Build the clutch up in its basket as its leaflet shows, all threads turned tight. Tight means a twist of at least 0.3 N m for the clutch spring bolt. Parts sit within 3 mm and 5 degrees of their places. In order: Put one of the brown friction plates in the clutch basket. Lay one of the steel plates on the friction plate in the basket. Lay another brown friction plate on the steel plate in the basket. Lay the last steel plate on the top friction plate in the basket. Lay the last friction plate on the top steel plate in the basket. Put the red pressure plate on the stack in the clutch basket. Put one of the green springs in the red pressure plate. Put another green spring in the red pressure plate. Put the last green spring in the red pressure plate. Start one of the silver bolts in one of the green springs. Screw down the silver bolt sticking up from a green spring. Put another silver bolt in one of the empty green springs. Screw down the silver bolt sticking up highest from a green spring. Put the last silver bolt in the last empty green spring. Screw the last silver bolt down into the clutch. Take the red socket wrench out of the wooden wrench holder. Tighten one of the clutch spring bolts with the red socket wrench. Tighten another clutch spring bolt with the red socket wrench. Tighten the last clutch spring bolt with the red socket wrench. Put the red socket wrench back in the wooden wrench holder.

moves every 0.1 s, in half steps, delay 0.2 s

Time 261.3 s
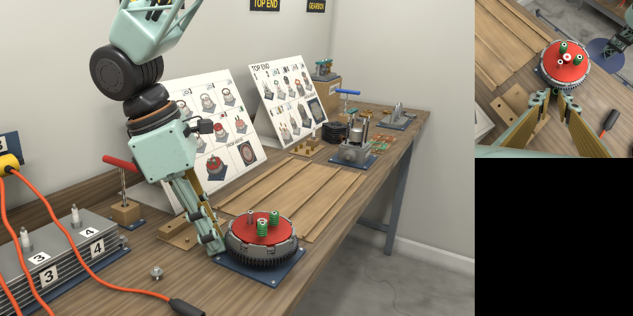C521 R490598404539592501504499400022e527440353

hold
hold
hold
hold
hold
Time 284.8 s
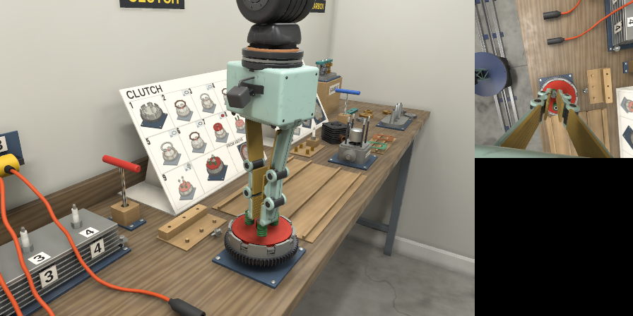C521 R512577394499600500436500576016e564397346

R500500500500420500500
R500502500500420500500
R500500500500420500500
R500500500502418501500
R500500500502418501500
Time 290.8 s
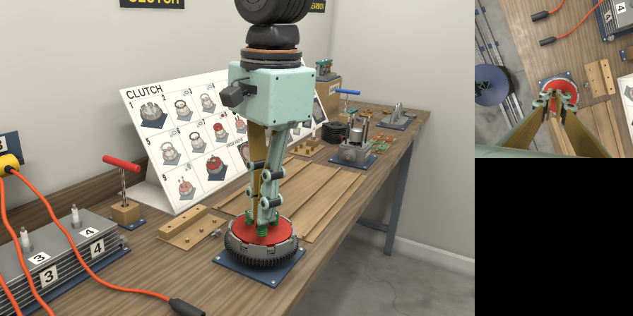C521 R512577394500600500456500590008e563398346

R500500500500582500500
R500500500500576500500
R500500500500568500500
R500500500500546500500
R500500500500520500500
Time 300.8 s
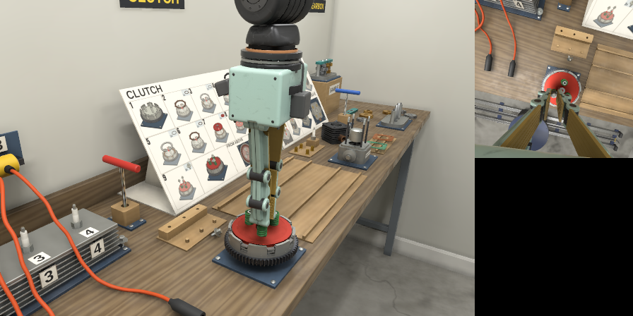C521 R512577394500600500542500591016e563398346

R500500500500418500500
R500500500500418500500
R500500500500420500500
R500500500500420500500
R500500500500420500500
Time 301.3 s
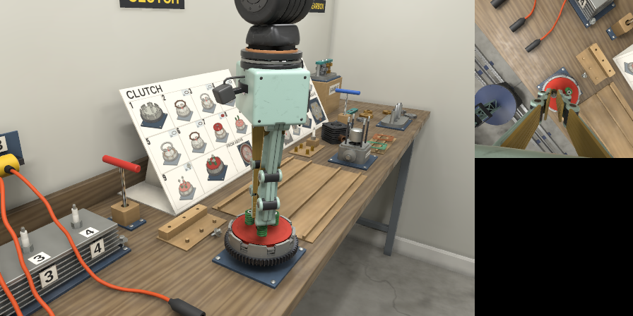C521 R512577394500600500471500596016e563398346

R500500500500418500500
R500500500500418500500
R500500500500420500500
R500500500500420500500
R500500500500418500500
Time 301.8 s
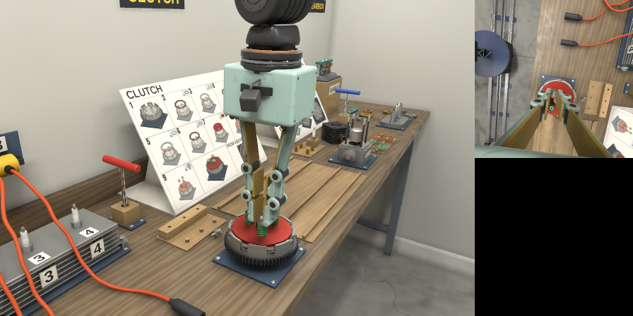C521 R512577394500600500417500555016e563398346

R500500500500420500500
R500500500500420500500
R500500500500420500500
R500500500500418500500
R500500500500418500500
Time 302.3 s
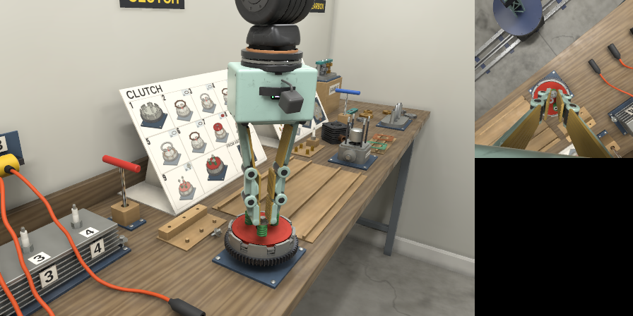C521 R512577394500600500403500474016e563398346

R500500500500420500500
R500500500500420500500
R500500500500418500500
R500500500500420500500
R500500500500420500500
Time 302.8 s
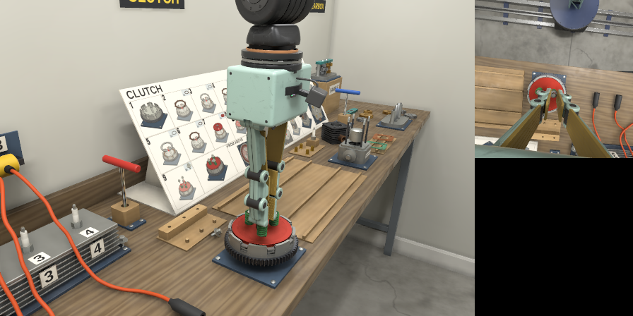C521 R512577394500600500449500414016e563398346

R500500500500420500500
R499500502502418501500
R499500502502418501500
R500500500500418500500
R501500498500420500500
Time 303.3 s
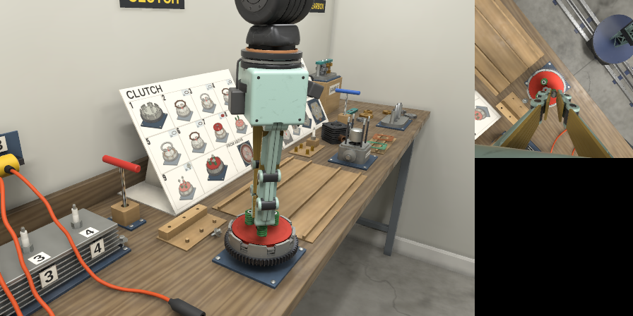C521 R512577394500600500524500403016e563398346

R500500500500420500500
R500500500500418500500
R500500500500418500500
R500500500500422500500
R500500500500430500500
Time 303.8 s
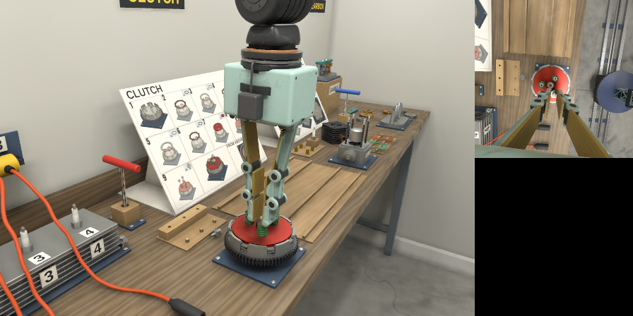C521 R512577394500600500585500447016e563398346

R500500500500444500484
R500500500500468500500
hold
hold
hold
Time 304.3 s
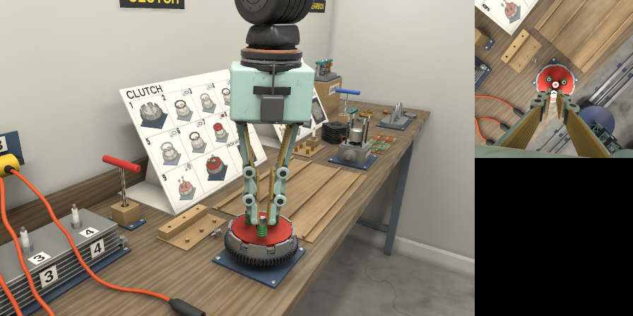C521 R512577394500600500600500501016e563398346

hold
hold
hold
R500498500500508500500
R500498500500532500500
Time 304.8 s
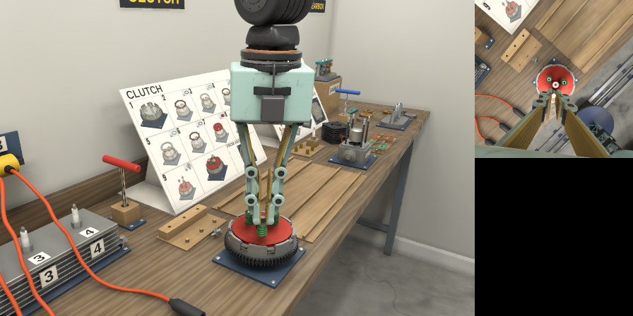C521 R512578394500600500600500501009e563398346

R500498500500556500500
R500498500500572500500
R500500500500578500500
R500500500500580500500
R500500500500580500500
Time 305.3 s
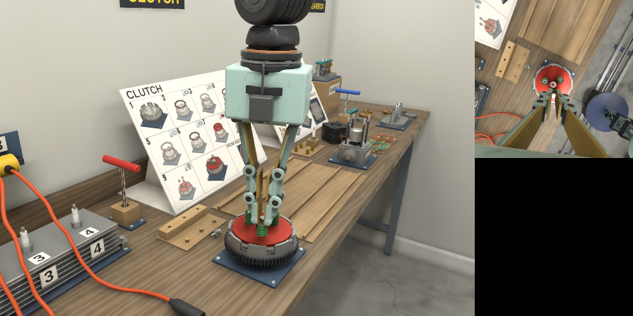C521 R512578394500600500593500464008e563398346

R500500500500582500500
R500500500500582500500
R500500500500580500500
R500498500500580500500
R500498500500582500500
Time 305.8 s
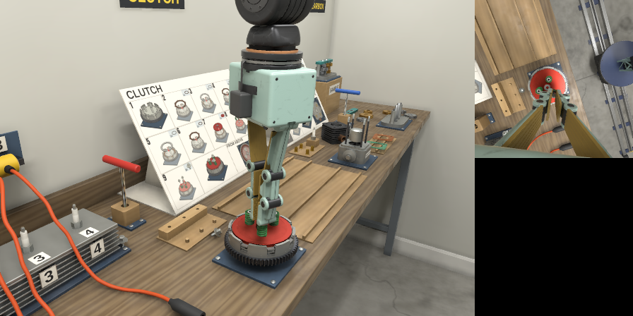C521 R512578394500600500549500413008e563398346

R500498500500582500500
R500500500500580500500
R500500500500580500500
R500500500500582500500
R500500500500582500500
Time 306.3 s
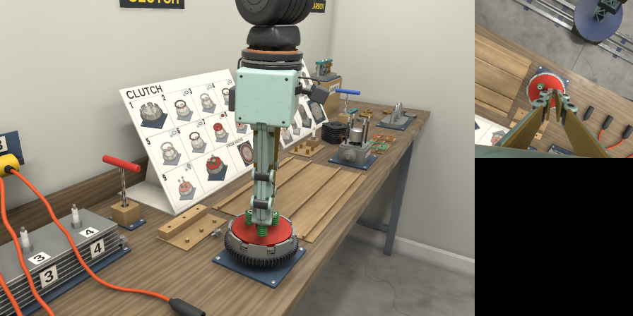C521 R512578394500600500475500403008e563398346

R500500500500580500500
R500500500500580500500
R500500500500582500500
R500500500500582500500
R500500500500580500500
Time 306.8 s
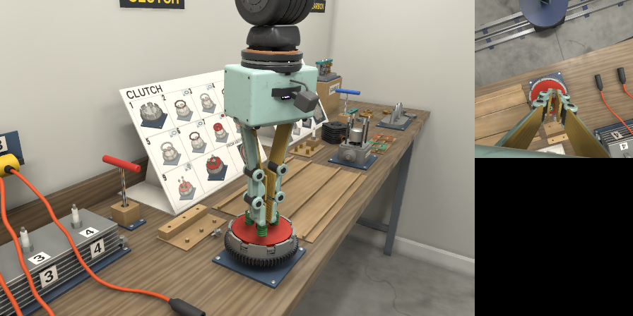C521 R512578394500600500411500455008e563398346

R500500500499580502500
R500500500499582502500
R500500500500582500500
R500500500498580499500
R500500500500580500500
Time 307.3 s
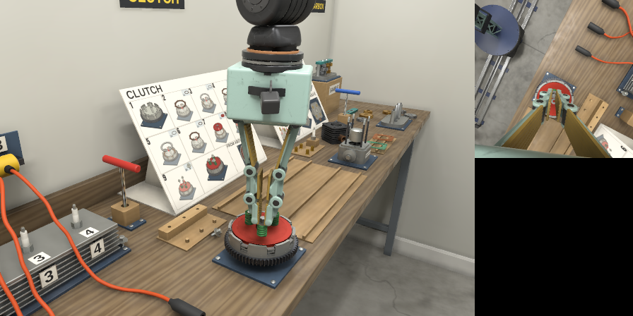C521 R512578394499600500405499530008e563398346

R500500500500582500500
R500500500500582500500
R500500500499580502500
R500500500499580502500
R500500500500582500500
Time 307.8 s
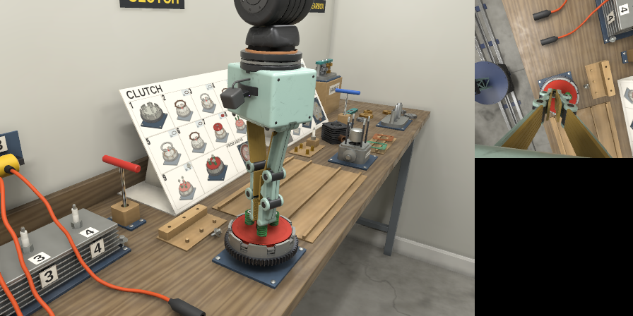C521 R512578394500600500446500584008e563398346

R500500500500582500500
R500500500500578500500
R500498500498570499500
R500498500498552499500
R500498500500526500500
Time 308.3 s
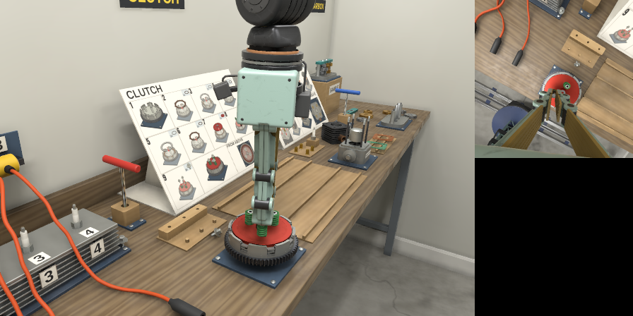C521 R512578394500600500527500596008e563398346

hold
hold
hold
hold
hold
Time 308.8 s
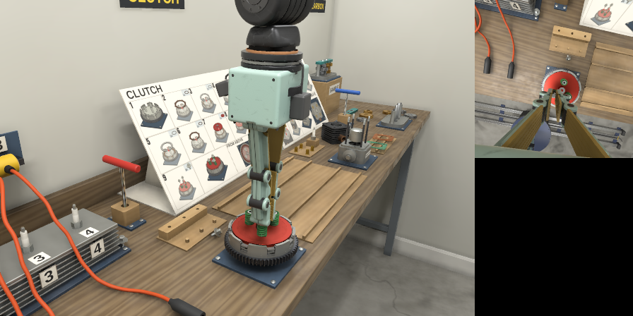C521 R512578394500600500549500587008e563398346

hold
hold
R500496500500500500516
hold
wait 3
R500502500
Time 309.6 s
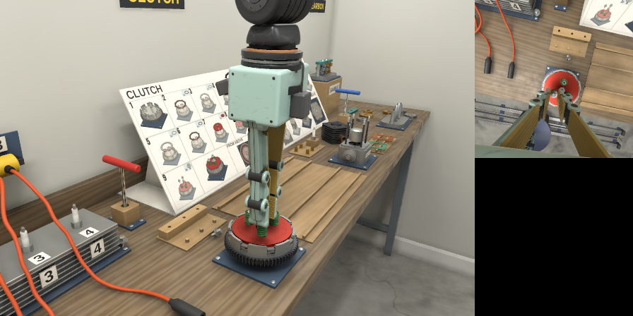C521 R512577394500600500549500587025e563397346

hold
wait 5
R500502500
hold
hold
hold
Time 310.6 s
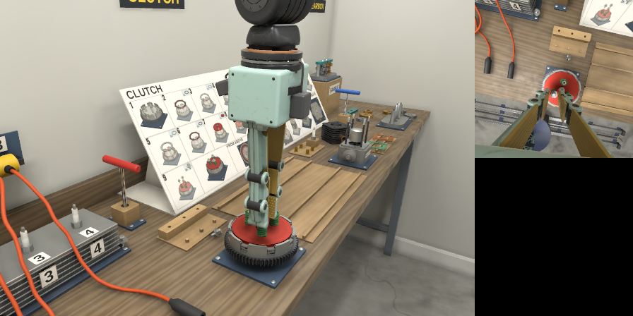C521 R512578394500600500549500587025e563398346

R495478506501496503514
R487460514500492504500
R472468531502484510500
R456496548504474515500
R448510555504468520500
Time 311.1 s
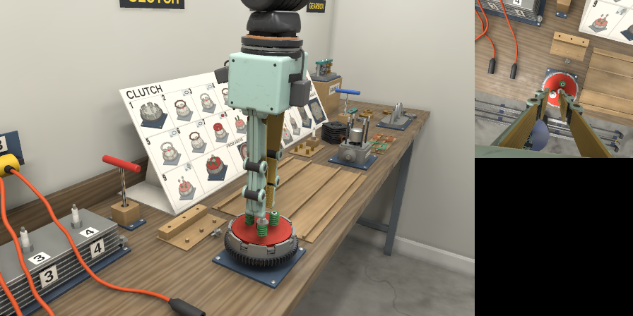C521 R510572396497600501545501589034e565396345

R447508557508468521500
R447510557508468521500
R448518555507470523500
R458542547506476520500
R470562535504482515500
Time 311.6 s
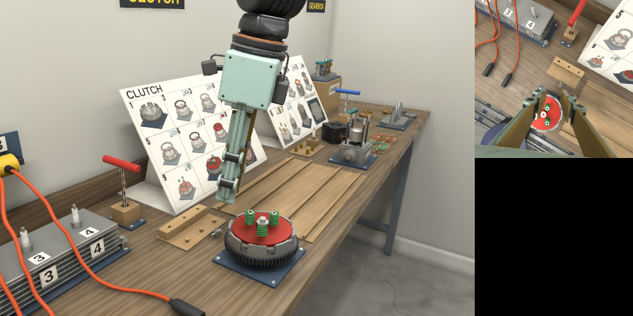C521 R496574411481598502517502598039e565400352

R481568518502490510500
R493560506
R501542498503500504500
R501530498
R500514500
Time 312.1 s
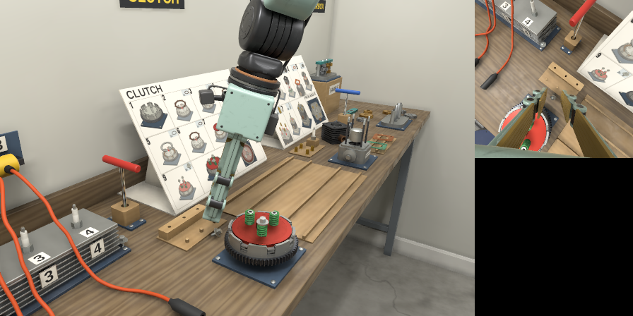C521 R491588417473596500506501600039e561412363

hold
R500502500
hold
R500502500
hold
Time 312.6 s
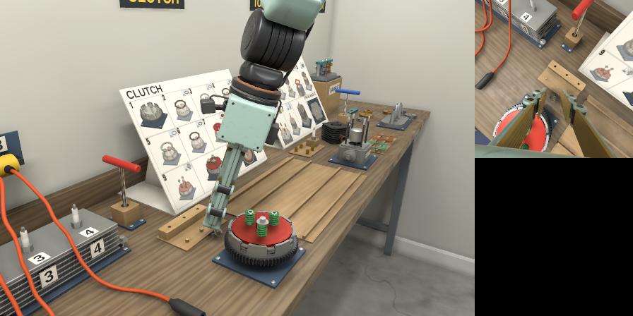C521 R491592417472596501506500600039e560414364

hold
R500514500500500500492
R500526500500498500500
R498530499
R500522500
R500516500
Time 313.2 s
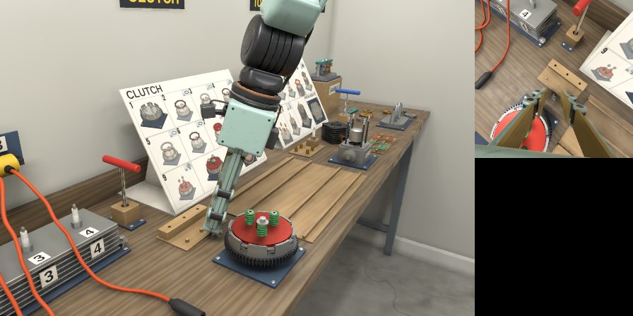C521 R491595417472596501505500600038e559416366

R500512500
R500506500
hold
hold
R500500500500500500481
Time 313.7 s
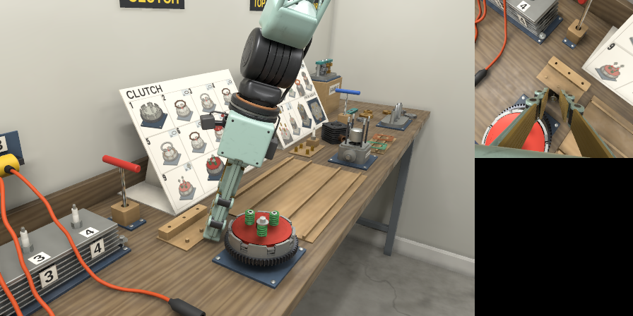C521 R491599417472596501505500600031e558419367

hold
hold
hold
hold
hold
hold
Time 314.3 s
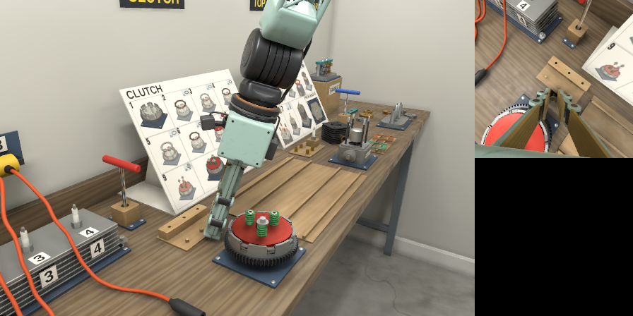C521 R491599417472596501505500600020e558419367

hold
R500472500
R500442500
R503412499
R500402500501498498500
R505402498504486500500
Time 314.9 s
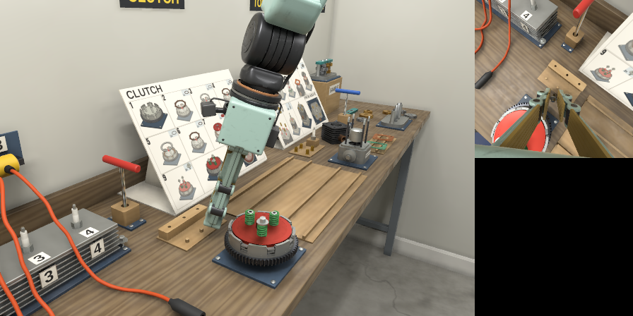C521 R491590417472596502505500600019e560415365

R511418496508472502500
R514454493512462503500
R518484491515456505500
R519500493517452506500
R519502493515454505500
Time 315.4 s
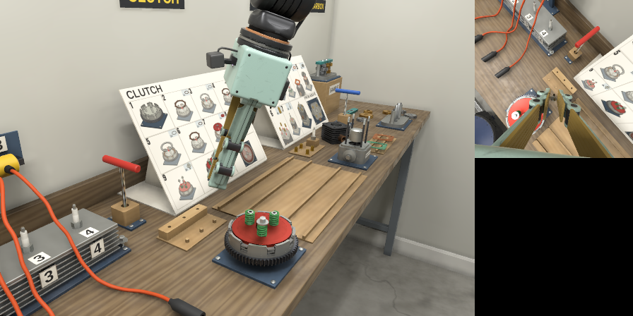C521 R493571416470595503487493599019e569401356

R517502492515454505500
R518502491515454505500
R519500493515454505500
R519500493516454503500
R517500492518454504500
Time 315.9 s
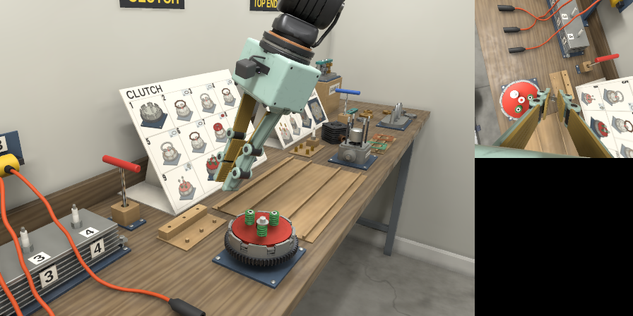C521 R498571414463593503444475579019e573398356

R518500491518454504500
R519500493520456505500
R519500493520456505500
R517502492520458505500
R517502492521458503500
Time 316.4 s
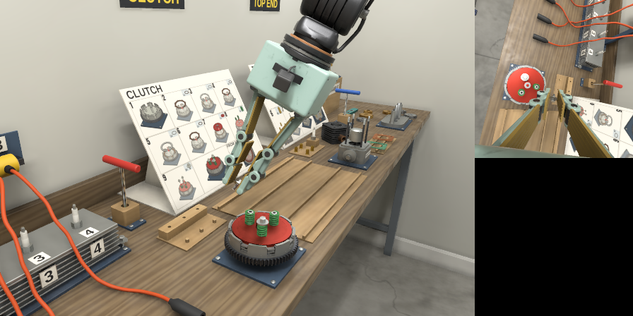C521 R502571412458591503421462548019e578396357

R517500492522458504500
R518500491522458504500
R518502491522458504500
R517500492522458504500
R519500493522456504500
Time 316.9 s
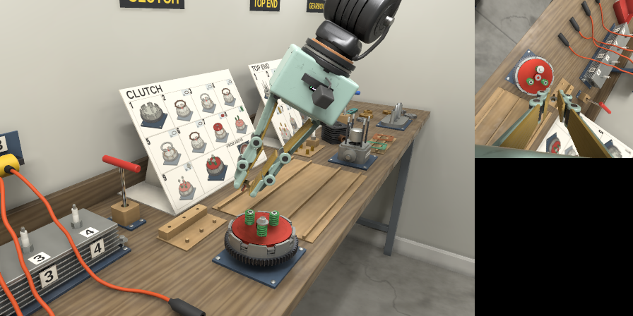C521 R508571410453588504412452500019e581395358

R519500493524454505500
R519500491524454505500
R519500491526456506500
R518502491527456504500
R519502491529458505500
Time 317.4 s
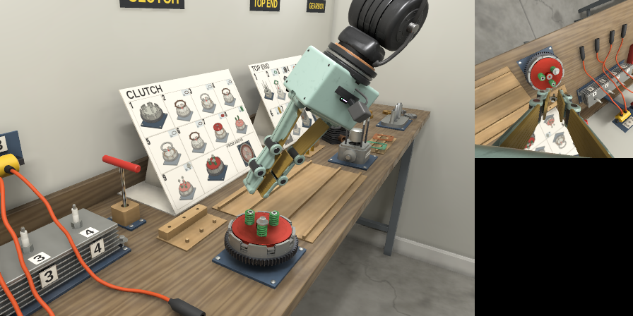C521 R513571408447585504424454454019e586394360

R519500493531458505500
R519500491531458505500
R518500491530458503500
R519500491530458503500
R519500493531458505500
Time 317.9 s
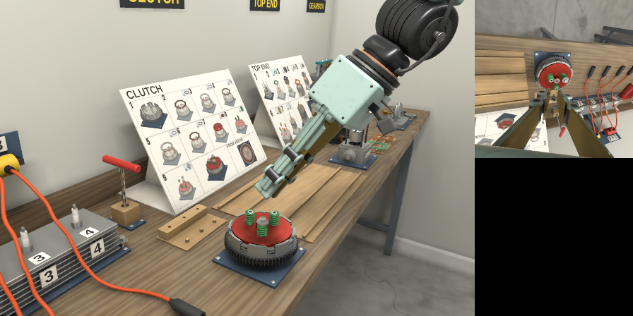C521 R518571405441581505452470418019e590394362

R517502492531458505500
R517504492527462504500
R514514493521470503500
R509528495514478502500
R504532497508488502500
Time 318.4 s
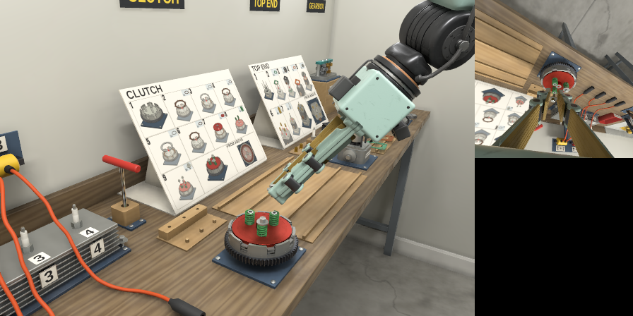C521 R522571404437578504484493402019e594394365

R503524499
R503512499
R500506500
hold
hold
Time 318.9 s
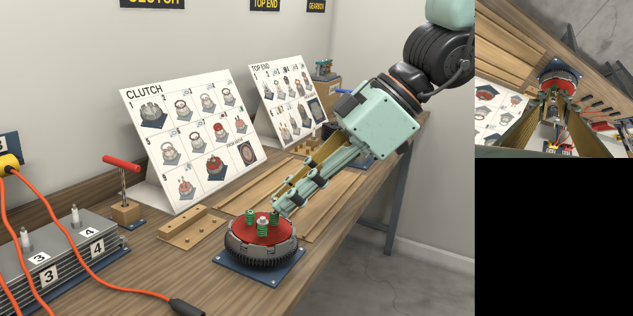C521 R523577403436576503494499400019e593399371

hold
R500502500
R502506501
R502510501
R502512501
R500512500
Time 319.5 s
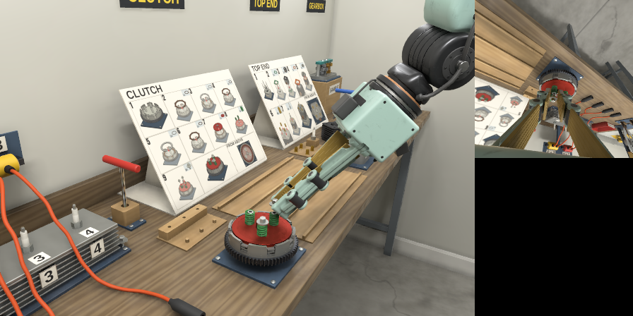C521 R524578403436577503494499400019e593400371

R500512500
R500512500
R500512500
R500500500
hold
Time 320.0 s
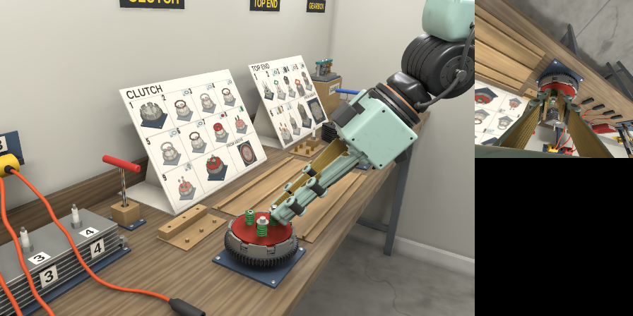C521 R523581403436576503494500400020e592402373

hold
R502500501
hold
hold
R502500501500500500511
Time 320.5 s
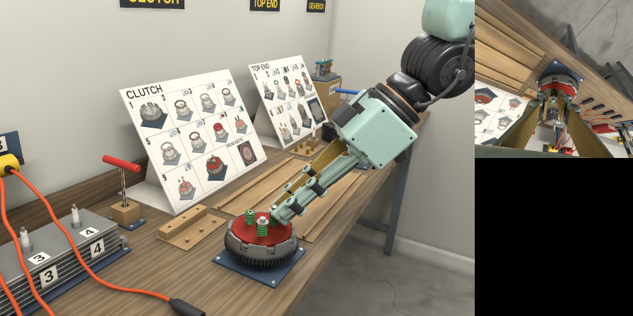C521 R523581403436577503494500400019e592402373

hold
hold
hold
hold
hold
R500476500
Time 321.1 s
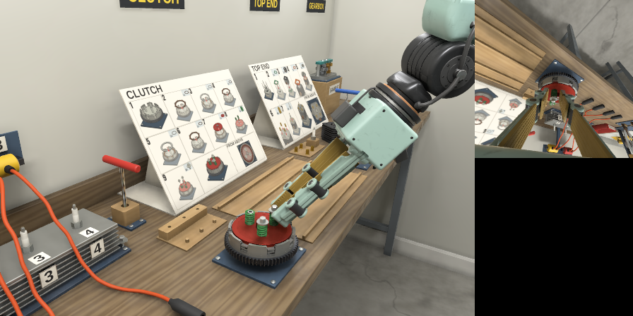C521 R524581403436577503494499400031e592402373

R500452500503496499493
R498446499512478493500
R496462500523460484500
R493482501530448479500
R493494501533442478500
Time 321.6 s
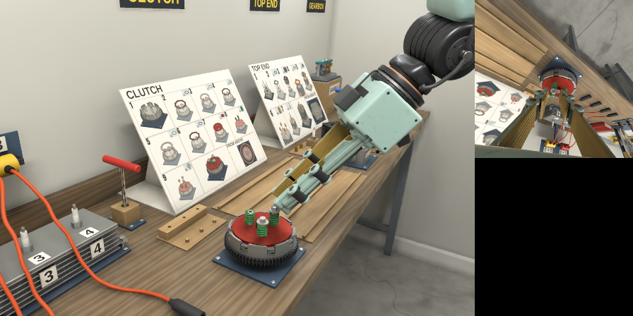C521 R524573403437578502501504400031e594396367

R493502501533442476500
R494502499533442476500
R494500499535442477500
R493502501533442478500
R494502499525444479500
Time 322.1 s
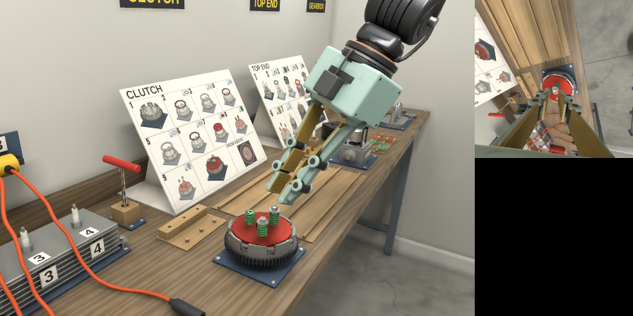C521 R522571403453588497549524416024e589391358

R494502499517448482500
R496502500513446482500
R496502500512440479500
R496502500510436478500
R496504500510436478500
